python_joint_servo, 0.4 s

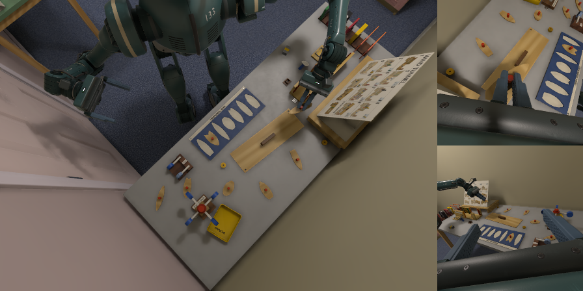R joints -19 39 63 134 -53 77 -38, 293 -304 1068, 57 81 -12, 82 -57 7, 110. L joints 66 90 -69 117 -73 46 -26, 448 319 919, 49 -50 -71, -71 -71 0, 10. Torso joints 308. Base. Camera 663 -80 1827, -18 5 -98, 31 95 -1
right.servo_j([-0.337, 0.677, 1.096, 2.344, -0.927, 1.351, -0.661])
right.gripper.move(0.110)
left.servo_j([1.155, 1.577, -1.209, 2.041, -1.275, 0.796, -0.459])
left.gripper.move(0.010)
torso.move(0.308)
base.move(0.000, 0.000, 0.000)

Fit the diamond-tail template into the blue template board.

right.servo_j([-0.338, 0.675, 1.098, 2.342, -0.926, 1.353, -0.662])
left.servo_j([1.156, 1.576, -1.208, 2.043, -1.279, 0.798, -0.454])
left.gripper.move(0.000)
base.move(0.008, 0.043, 0.175)
